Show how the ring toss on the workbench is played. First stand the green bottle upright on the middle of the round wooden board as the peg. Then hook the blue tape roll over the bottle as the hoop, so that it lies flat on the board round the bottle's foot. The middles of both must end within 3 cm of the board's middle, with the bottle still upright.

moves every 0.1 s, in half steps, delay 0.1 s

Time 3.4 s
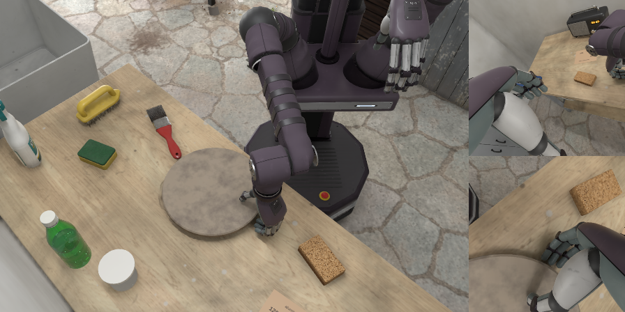C553 R508737384453582533568557454057t515506640i521578641m504578641r488579636l473582621e513655464 L578650423500600500500500600114t515524637i521391641m504391641r487390636l472389618e647626506

hold
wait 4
R503496503
hold
hold
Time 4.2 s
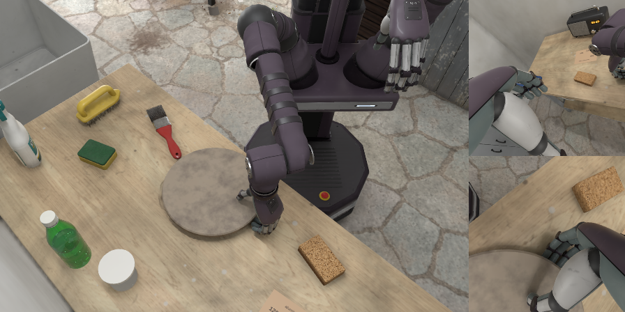C553 R507737385453582533568557454057t515506640i521578641m504578641r488579636l473582621e512654465 L578650423500600500500500600114t515524637i521391641m504391641r487390636l472389618e647626506

hold
Rt500501500i500499500m500498500r500499500l500499500
Rt500512500i500488500m500488500r500488500l500488500
Ri500488500m500488500r500488500
Ri500487500m500488500r500488500l500488500
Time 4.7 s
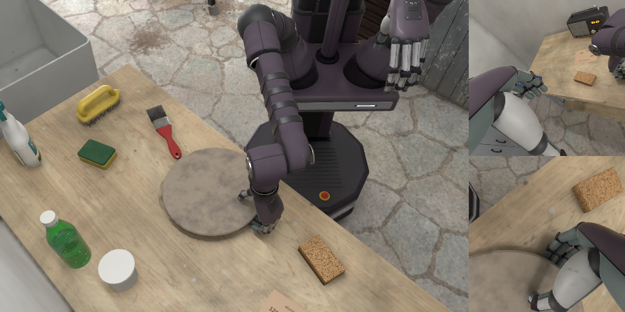C553 R507737385453582533568557454044t515513640i521571641m504571641r487573636l473574621e512654465 L578650423500600500500500600114t515524637i521391641m504391641r487390636l472389618e647626506

R500496503i500502500r500503499l500495500
Rt500492500i500499499m500499499r500499499l500494500
Rt500507498i499492497m500498498r500497499
Rt501522495i499483495m500493496r500497499
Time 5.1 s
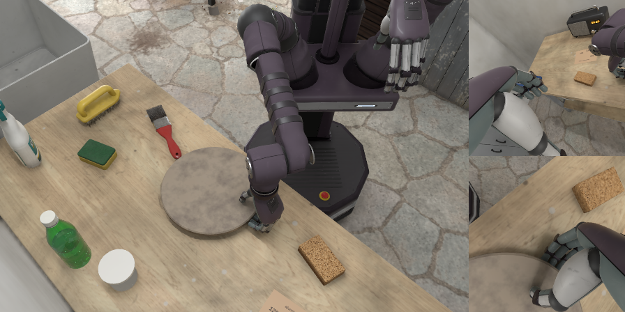C553 R507737385453582533568557454037t515514640i521567640m504565641r487570636l473565621e512654465 L578650423500600500500500600114t515524637i521391641m504391641r487390636l472389618e647626506

Rt502532491i499481493m500490496r501495499
Rt502528493r501495499
Rt503532491i499477493m501486496l500494500
R500494503496500496500t503530492i499478493r500495499
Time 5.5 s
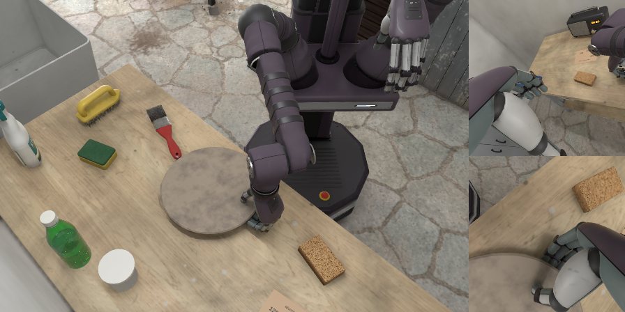C553 R507737385452581533567558454027t515520638i521562640m504562640r488567636l473563621e512654465 L578650423500600500500500600114t515524637i521391641m504391641r487390636l472389618e647626506

R497480506491500487500t503528492i499481493m500488496l500495500
R491464508484500477500t502523495i499486495m500492497
R485450511479500468500t502515497i499490497m500495498r500498500
R482442513476500465500t501510498i499493497m500496498r500499500
